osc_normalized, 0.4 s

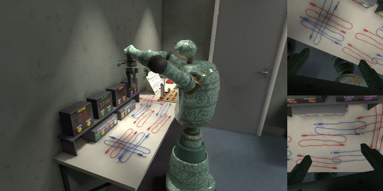R 446 -235 380, 17 -1 -99, 1 -100 1, 110. L 445 229 443, 0 0 -100, 0 -100 0, 110. Base. Camera 134 1282 753, 20 -92 -34, -98 -21 -2

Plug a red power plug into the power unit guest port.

[0.000, 0.000, 0.000, 0.000, 0.000, 0.000, -1.00, 0.003, -0.002, 0.002, 0.000, 0.000, 0.000, -1.00, 0.051, -0.070, 0.028]
